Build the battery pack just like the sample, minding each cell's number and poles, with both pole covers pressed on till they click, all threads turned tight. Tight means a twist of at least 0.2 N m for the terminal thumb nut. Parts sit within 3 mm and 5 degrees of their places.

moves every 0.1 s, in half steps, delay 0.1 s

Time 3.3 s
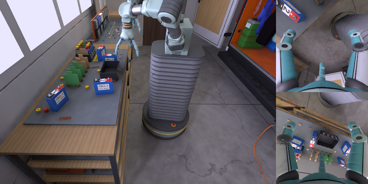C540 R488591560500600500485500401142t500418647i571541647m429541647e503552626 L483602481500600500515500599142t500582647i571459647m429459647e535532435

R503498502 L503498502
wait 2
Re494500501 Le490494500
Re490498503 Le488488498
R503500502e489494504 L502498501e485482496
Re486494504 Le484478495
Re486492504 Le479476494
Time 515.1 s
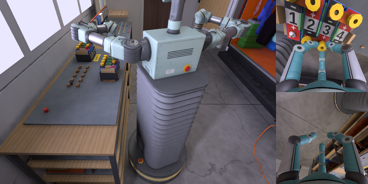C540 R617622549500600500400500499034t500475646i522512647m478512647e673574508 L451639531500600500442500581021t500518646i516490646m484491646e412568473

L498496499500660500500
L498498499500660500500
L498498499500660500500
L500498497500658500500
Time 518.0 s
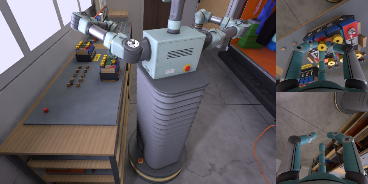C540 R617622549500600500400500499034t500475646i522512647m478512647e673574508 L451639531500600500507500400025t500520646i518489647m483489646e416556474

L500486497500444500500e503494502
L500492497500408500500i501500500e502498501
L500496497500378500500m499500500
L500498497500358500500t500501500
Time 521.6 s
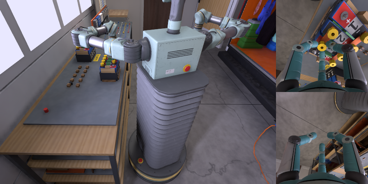C540 R617622549500600500400500499034t500475646i522512647m478512647e673574508 L451639531500600500457500410023t500520647i517490647m483490647e411577473

Lt500498499i497501499m503501499
Lt500495497i493504496m507504496
Lt500492496i489506494m511506494
L500498497501506498500t500491495i488507493m512507493
L500496497501534498500t500491496
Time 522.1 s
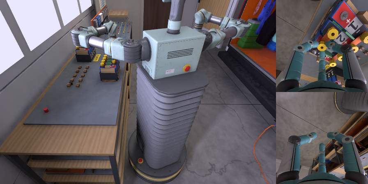C540 R617622549500600500400500499034t500475646i522512647m478512647e673574508 L451639531500600500456500410021t500519646i516491647m484492647e411578473

L500496497500568500500m511506494
L500496497500606500500m512505494
L500496497500634500500t500494498i493506496m509503496
L500496497500650500500
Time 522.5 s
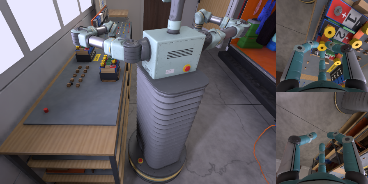C540 R617622549500600500400500499034t500475646i522512647m478512647e673574508 L451639531500600500427500432021t500519646i515490647m484492647e411575473

L498496496500656500500
L500496497500658500500i492506496
L498496496500658500500t500493497i491507495m510504495
L498496496500658500500i492506496m509504496
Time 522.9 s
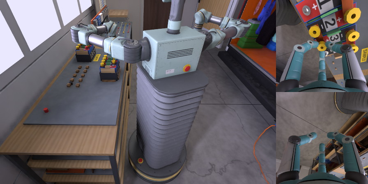C540 R617622549500600500400500499034t500475646i522512647m478512647e673574508 L451639531500600500400500509021t500519646i516490647m484491647e412571473

L498498496500658500500i491507495m511504495
L498498496500660500500t500492497i490508495m512505495
L500498497500660500500t500492496i489508494m512505494e508470506
L498496496500660500500
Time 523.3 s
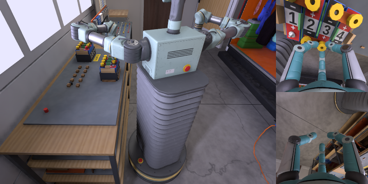C540 R617622549500600500400500499034t500475646i522512647m478512647e673574508 L451639531500600500442500581021t500519646i516491647m484491647e412567473

L497496498500658500500
L497496498500658500500
L498496499500658500500
L498496499500660500500
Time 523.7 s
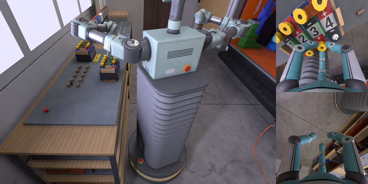C540 R617622549500600500400500499034t500475646i522512647m478512647e673574508 L451639531500600500524500597021t500519646i516491647m484492647e413563474

L498496499500660500500
L498496499500660500500
L498496499501658498500
L498496499501658498500
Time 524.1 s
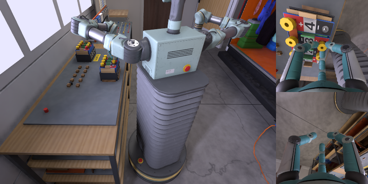C540 R617622549500600500400500499034t500475646i522512647m478512647e673574508 L451639531500600500589501545021t500519646i516491646m484492647e414561474

L498496499500658500500
L500496497500660500500i490508494m513504494
L500496497500660500500
L500496497500660500500
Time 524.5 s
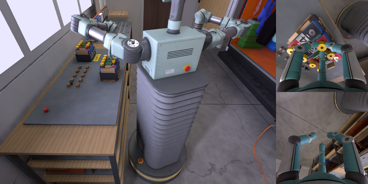C540 R617622549500600500400500499034t500475646i522512647m478512647e673574508 L451639531500600500588500452021t500519646i516491646m484492646e415558474

L500496497500658500500e509478505
L500496497500644500500
L500496497500626500500
L500496497500586500500
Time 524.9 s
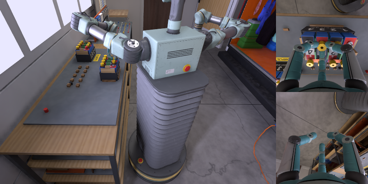C540 R617622549500600500400500499034t500475646i522512647m478512647e673574508 L451639531500600500534500406021t500519646i516491646m484491646e416555475

hold
hold
hold
hold
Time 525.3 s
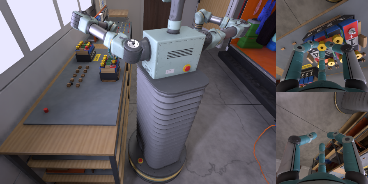C540 R617622549500600500400500499034t500475646i522512647m478512647e673574508 L451639531500600500506500400021t500519646i516491646m484491646e416555475

hold
Lt500496498i494504497m506502497
Lt500499500i499500500m501500500
Lt500502500i501499500m499499500
Li501499500m499499500
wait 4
L500494497500498500500
L500486497500494500500
L500484497500474500500
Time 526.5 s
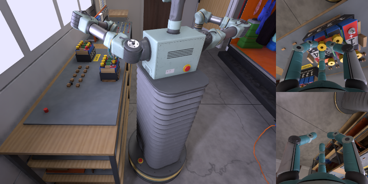C540 R617622549500600500400500499034t500475646i522512647m478512647e673574508 L451639531500600500506500400025t500521646i518489647m482490647e416554475

L500486497500444500500t500499500
L500492497500408500500i501500500m499500500
L500496497501378498500t500500501
L498498499501358498500
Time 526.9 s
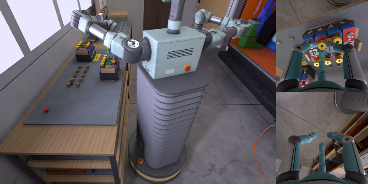C540 R617622549500600500400500499034t500475646i522512647m478512647e673574508 L451637531500600500537500407025t500520646i518490647m482490647e416555474

L497498498500348500500t500501500m499499500
L498498496500344500500
L500498497500344500500
L500498497502344501500
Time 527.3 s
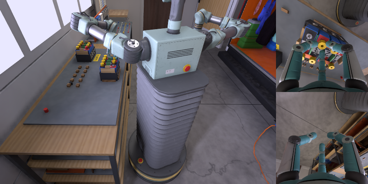C540 R617622549500600500400500499034t500475646i522512647m478512647e673574508 L451637531500600500593500463027t500521646i519489647m481489647e415557474

L500498497500342500500
L500498497500342500500e496514499
L500498497500342500500
L500498497502342501500
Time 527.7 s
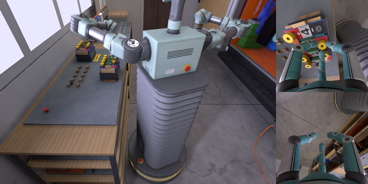C540 R617622549500600500400500499034t500475646i522512647m478512647e673574508 L451637531500600500584500555027t500521646i519489647m481489647e414560474

L500498497502342501500
L500498497502342501500
L498498496501342498500
L500498497501344498500
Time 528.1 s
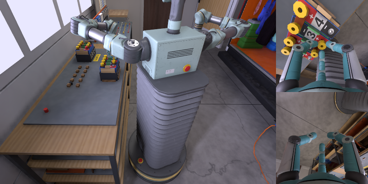C540 R617622549500600500400500499034t500475646i522512647m478512647e673574508 L451637531500600500513500599027t500521646i519489647m481489647e413563473

L500498497501344498500
L500498497500344500500e499520504
L500498497500342500500
L498498499500342500500
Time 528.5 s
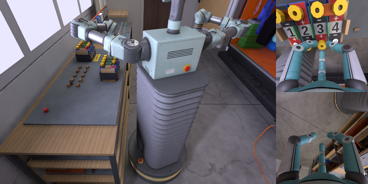C540 R617622549500600500400500499034t500475646i522512647m478512647e673574508 L451637531500600500443500582027t500521646i519489647m481489647e412566473

L500498497500342500500
L500498497500342500500
L500498497500342500500
L500498497500342500500e499520502
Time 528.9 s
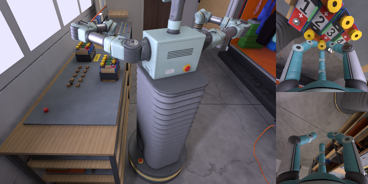C540 R617622549500600500400500499034t500475646i522512647m478512647e673574508 L451637531500600500400500500027t500521646i519489647m481489647e412570473

L500498497500342500500
L498502499500350500500
L500508497500364500500
L498512499503396500500
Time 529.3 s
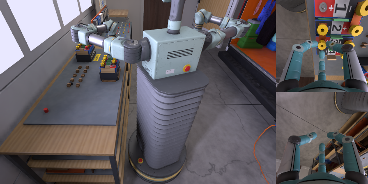C540 R617622549500600500400500499034t500475646i522512647m478512647e673574508 L451638531500600500432500426027t500521646i519489647m481489647e412574473

L500510497502436501500
hold
L500500497500490500500
L500498497
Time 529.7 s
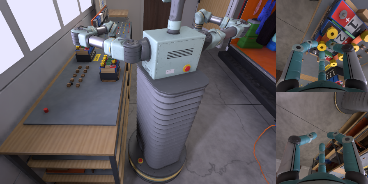C540 R617622549500600500400500499034t500475646i522512647m478512647e673574508 L451639531499600500455500411027t500521646i519489647m481489647e411576473

hold
Lt500496500i496502500m504502500
Li495503500m505503500
Lt500498500
Li498501499m501501500
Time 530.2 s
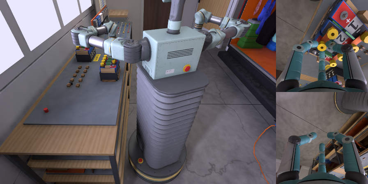C540 R617622549500600500400500499034t500475646i522512647m478512647e673574508 L451639531500600500455500411023t500520647i517490648m484490647e411576473

Lt500496498i494503497m505503497
Lt500492497i490506495m509505495
L500498497500504500500t500490495i487507493m512507493
L500498497500532500500t500492497i489506495m509505495
L500498497500568500500t500494498i491505496m507504497
L500498497500608500500m508504496
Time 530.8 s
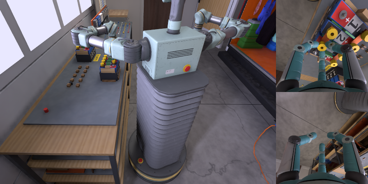C540 R617622549500600500400500499034t500475646i522512647m478512647e673574508 L451639531500600500438500421021t500519646i516491647m484491647e412576473

L498498499500634500500
L498498499500648500500i492505496
L498498499500656500500
L498498499500658500500
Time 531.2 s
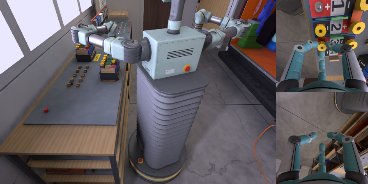C540 R617622549500600500400500499034t500475646i522512647m478512647e673574508 L451639531500600500403500478021t500519647i516490647m484491646e412572473

L500498497500660500500t500492497i490507495m510505496
L500498497500658500500t500491496i489508494m511505495
L500498497500658500500m511506494
L500498497500658500500e508470506
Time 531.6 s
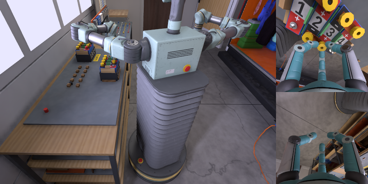C540 R617622549500600500400500499034t500475646i522512647m478512647e673574508 L451639531500600500420500559021t500518646i516491647m484491647e412569473

L500498497500660500500
L500498497500660500500
L500498497500660500500
L500498497500658500500
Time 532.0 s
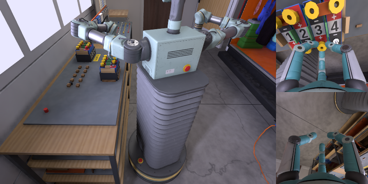C540 R617622549500600500400500499034t500475646i522512647m478512647e673574508 L451639531500600500493500600021t500518646i516491647m484491646e413564474

L500496497500658500500
L500496497500658500500
L500496497500660500500
L498496496500660500500
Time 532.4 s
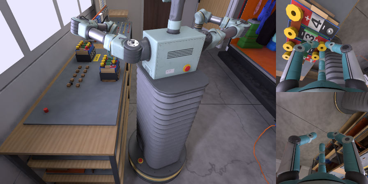C540 R617622549500600500400500499034t500475646i522512647m478512647e673574508 L451639531500600500571500571021t500518646i516491647m484491646e414561474

L498498496500660500500
L498498496500658500500
L500498497500658500500
L498498499500658500500
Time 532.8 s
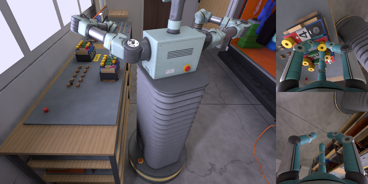C540 R617622549500600500400500499034t500475646i522512647m478512647e673574508 L451639531500600500600500492021t500519646i516491647m484491646e415559474

L498498499500660500500
L498496499500660500500
L500496497500658500500e511482509
L500498497500644500500
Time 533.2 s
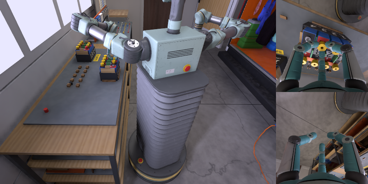C540 R617622549500600500400500499034t500475646i522512647m478512647e673574508 L451639531500600500559500419021t500519646i516491647m484491646e416557475

L500498497502626501500
L498496496502586501500t500493497i491506495m510504496
Lt500494497i492505496m508503497
hold
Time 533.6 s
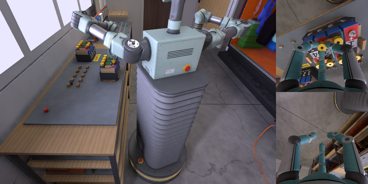C540 R617622549500600500400500499034t500475646i522512647m478512647e673574508 L451639531500600500506500400021t500519646i516491647m484491647e416555475

L498498499
Lm508504496
hold
Lt500497499i496503498m504502498
Lt500499500i500499500m500499500
Lt500501500i501499500m499499500
Lt500501500i501499500m498499500
Lm499499500
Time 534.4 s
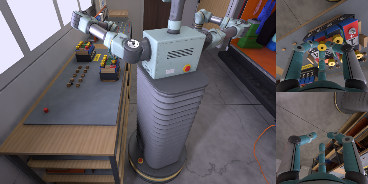C540 R617622549500600500400500499034t500475646i522512647m478512647e673574508 L451639531500600500505500400026t500521647i518490647m482489647e416555475

hold
L500496497
Lt500500499
L498492496500498500500
L498486496500494500500
L498484496500474500500
L500486497500444500500
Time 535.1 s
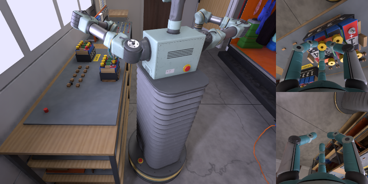C540 R617622549500600500400500499034t500475646i522512647m478512647e673574508 L451638531500600500509500400026t500521646i518490647m482489647e416554475

L500492497500408500500t500499501
L500496497501378498500t500500501i501500500m499500500
L500498497501358498500
L500498497501348498500
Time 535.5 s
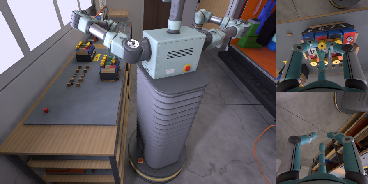C540 R617622549500600500400500499034t500475646i522512647m478512647e673574508 L451637531500600500553500415026t500521647i519490647m482489647e416555474

L500498497500344500500e499512504
L500498497500344500500
L498498499500344500500i499500500
L500498497500342500500
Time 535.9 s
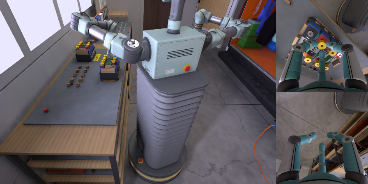C540 R617622549500600500400500499034t500475646i522512647m478512647e673574508 L451637531500600500598500483027t500521647i519490647m482489647e415557474

L498498496501342498500
L500498497501342498500
L498498496502342501500
L500498497500342500500e499514504
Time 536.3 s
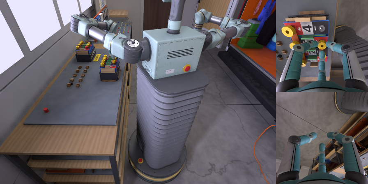C540 R617622549500600500400500499034t500475646i522512647m478512647e673574508 L451637531500600500578500563026t500521647i518490647m482489647e414560474

L500498497500342500500
L500498497500342500500
L500500497500342500500
L500498497500342500500
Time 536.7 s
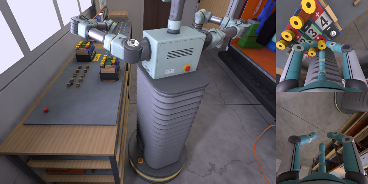C540 R617622549500600500400500499034t500475646i522512647m478512647e673574508 L451637531500600500503500600026t500521647i518490647m482489647e413563473

L498498499500342500500
L500498497500344500500
L500502497502350501500
L500510497502364501500
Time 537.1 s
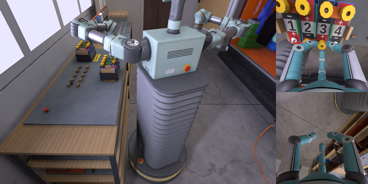C540 R617622549500600500400500499034t500475646i522512647m478512647e673574508 L451637531500600500427500568026t500521647i518490647m482489647e413567473

L500512497500394500500
L498510499501434498500
hold
hold
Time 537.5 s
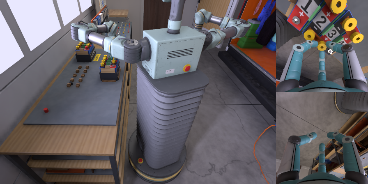C540 R617622549500600500400500499034t500475646i522512647m478512647e673574508 L451639531500600500402500520026t500521647i518490647m482489647e412570473

L500498497
hold
Lt500496500i495502500m504502500
Lt500495500i495503500
Lt500495500i494503500m504502500
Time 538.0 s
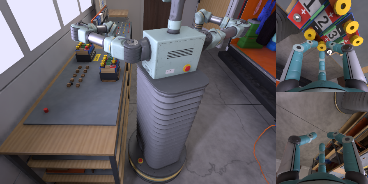C540 R617622549500600500400500499034t500475646i522512647m478512647e673574508 L451639531500600500401500517024t500520647i517490647m483490647e412570473

Lt500496498i494504497m505503498
Lt500488494i484509491m514508492
Lt500481489i476514483m523513484
L500498497500506500500t500479489i474515482m525514483
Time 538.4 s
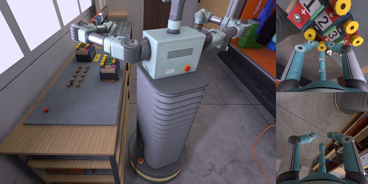C540 R617622549500600500400500499034t500475646i522512647m478512647e673574508 L451640531500600500402500517020t500518646i515491647m484492646e412570473

L500496497500528500500t500480489i474515482e505490507
L500496497500558500500
L500496497500590500500
L500496497500614500500m525512485
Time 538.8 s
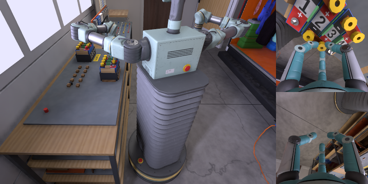C540 R617622549500600500400500499034t500475646i522512647m478512647e673574508 L451640531500600500409500541019t500517646i515490647m484492646e412568473

L500496497500626500500t500483491i478515485m522510487
L500496497500632500500t500487494i483513489m518507491
L500496497500634500500
L500496497502636501500m519507490
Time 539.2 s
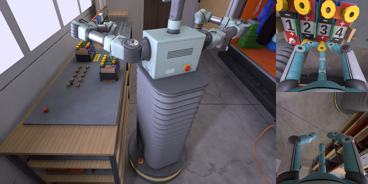C540 R617622549500600500400500499034t500475646i522512647m478512647e673574508 L451640531500600500456500590020t500518646i515491647m484492646e413566474

L500496497502636501500
L498496496500636500500
L498496496500634500500e509478507
L498496496500634500500
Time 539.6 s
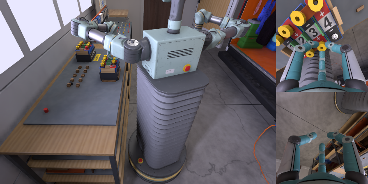C540 R617622549500600500400500499034t500475646i522512647m478512647e673574508 L451640531500600500527500596020t500518646i515491647m484492646e414563474

L498496496500634500500t500485492i481513487m520508489
L498496496500634500500t500484492i480514487m521508488
L497496498500636500500t500482490i477515484m523509486
L498496499500636500500t500482491
